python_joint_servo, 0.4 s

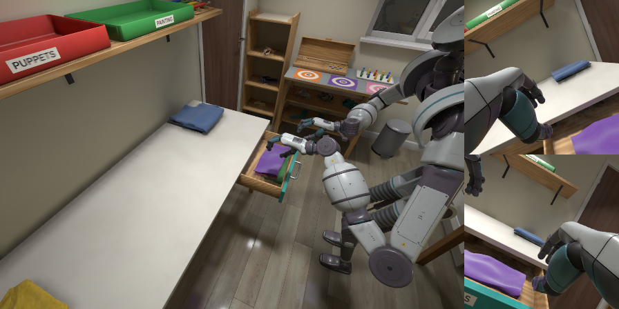R joints 28 54 -58 140 -44 -67 87, 502 -129 873, 63 11 -77, 78 -2 63, 40, tips 21 28 153, 30 89 154, 6 89 154. L joints 25 42 -25 139 -3 -65 52, 594 163 938, 47 -12 -87, -88 0 -48, 49, tips 22 -24 153, 30 -93 155, 6 -93 155. Torso joints 480. Base. Camera 496 994 1649, 27 -68 -68, -91 -41 4
right.servo_j([0.488, 0.945, -1.007, 2.443, -0.765, -1.168, 1.522])
right.gripper.move(0.040)
right.move_thumb(0.021, 0.028, 0.153)
right.move_index(0.030, 0.089, 0.154)
right.move_middle(0.006, 0.089, 0.154)
left.servo_j([0.442, 0.725, -0.437, 2.427, -0.046, -1.127, 0.908])
left.gripper.move(0.049)
left.move_thumb(0.022, -0.024, 0.153)
left.move_index(0.030, -0.093, 0.155)
left.move_middle(0.006, -0.093, 0.155)
torso.move(0.480)
base.move(0.000, 0.000, 0.000)

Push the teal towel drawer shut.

right.servo_j([0.420, 0.960, -1.016, 2.449, -0.902, -1.157, 1.580])
right.move_index(0.030, 0.088, 0.154)
right.move_middle(0.006, 0.088, 0.154)
left.servo_j([0.410, 0.752, -0.409, 2.445, -0.054, -1.099, 0.918])
left.gripper.move(0.056)
left.move_thumb(0.021, -0.019, 0.153)
left.move_index(0.030, -0.096, 0.155)
left.move_middle(0.006, -0.097, 0.155)
